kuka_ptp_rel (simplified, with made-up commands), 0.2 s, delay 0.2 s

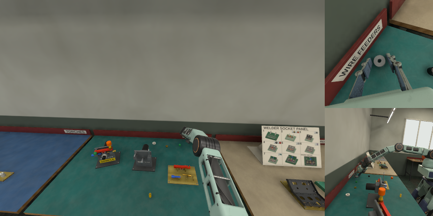R joints -5 80 12 45 -65 41 -92, 832 3 27, 51 -39 -76, -61 -79 0, 53. Torso joints 402. Base. Camera 10 153 769, 88 18 -44, 20 -98 0

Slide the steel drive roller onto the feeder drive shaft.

PTP_REL {A1 0.13, A2 -0.22, A3 -0.04, A4 0.50, A5 -0.18, A6 -0.51, A7 -0.12}
GRIP(26.8)
